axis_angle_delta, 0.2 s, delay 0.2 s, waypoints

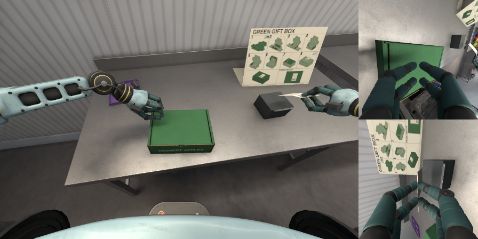R 500 -496 194, 83 16 -53, -52 -10 -85, 0, tips 19 -6 130, 19 5 130, -19 5 130, -19 -6 130. L 465 79 142, 10 -66 -74, 11 -73 67, 4, tips 19 10 131, 19 -10 131, -19 -10 132, -19 10 131. Base. Head 0 54. Camera 126 -1 561, 59 0 -81, 0 -100 0

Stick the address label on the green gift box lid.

right position: 0.2 0.2 0.0; thumb: 0.0 1.0 -0.6; index: 0.0 -1.5 -0.8; middle: 0.0 -1.5 -0.8; ring: 0.0 1.8 -1.0
left position: 0.2 0.2 0.0; thumb: 0.0 0.0 0.0; index: 0.0 0.0 0.0; middle: 0.0 0.0 0.0; ring: 0.0 0.0 0.0
base: -0.8 -0.6 0.1
head: 0.8 -0.1
